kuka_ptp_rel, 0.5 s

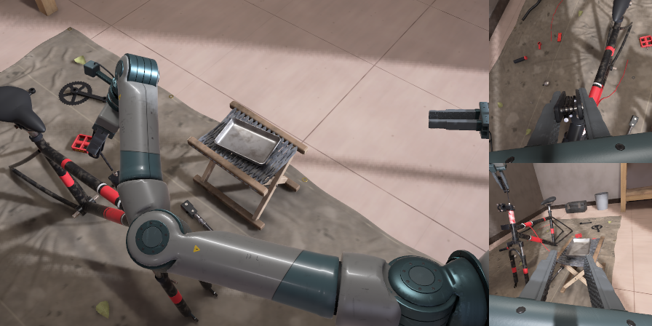R joints 25 23 -13 101 -94 66 -28, 649 -87 587, 33 91 -26, 85 -41 -33, 45. L joints 73 72 -54 75 48 -102 62, 561 803 706, 5 52 -85, 94 -30 -13, 28. Torso joints 341. Camera -166 537 1596, 58 -7 -81, -11 -99 1

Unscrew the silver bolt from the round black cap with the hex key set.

R: PTP_REL {A1 0.02, A2 -0.01, A3 -0.01, A4 -0.06, A5 0.01, A6 0.00, A7 -0.03}
L: PTP_REL {A1 -7.82, A2 11.70, A3 2.65, A4 0.51, A5 24.80, A6 23.94, A7 -29.88}
L: GRIP(0.0)
